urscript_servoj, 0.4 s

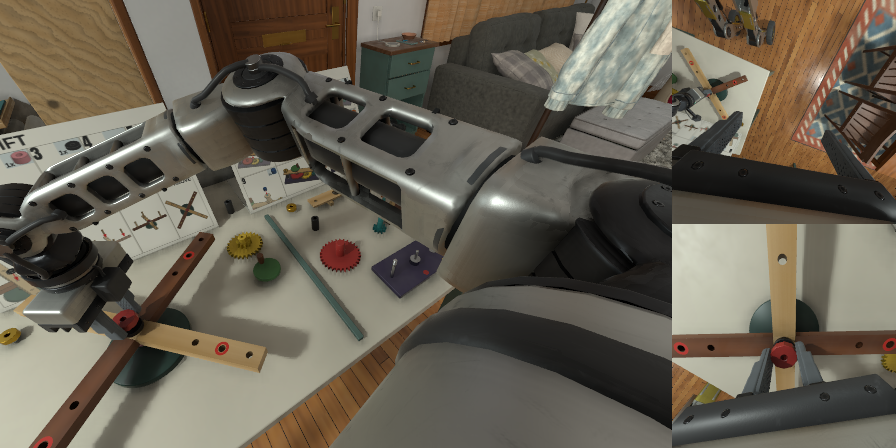R joints 93 3 -110 71 -80 72 21, 480 24 93, 0 0 -100, 71 -71 0, 32. L joints -4 144 18 67 140 -115 0, 340 406 546, 0 0 -100, 0 100 0, 110. Torso joints 423. Base. Head -45 44. Camera 99 -58 500, 51 -51 -69, -71 -71 0
servoj([1.6255, 0.0556, -1.9190, 1.2383, -1.3976, 1.2600, 0.3623]) # right
rq_move(181) # right
servoj([-0.0675, 2.5101, 0.3177, 1.1669, 2.4447, -2.0107, 0.0017]) # left
rq_move(0) # left
set_torso([0.423])
set_base([0.000, 0.000, 0.0000])
set_head([-0.7842, 0.7622])

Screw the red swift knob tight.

servoj([1.6619, 0.0452, -1.9736, 1.2448, -1.3446, 1.2227, 1.2282]) # right
rq_move(253) # right
servoj([-0.0678, 2.5116, 0.3183, 1.1642, 2.4452, -2.0126, 0.0010]) # left
set_base([0.000, 0.000, 0.0001])
set_head([-0.7813, 0.7616])
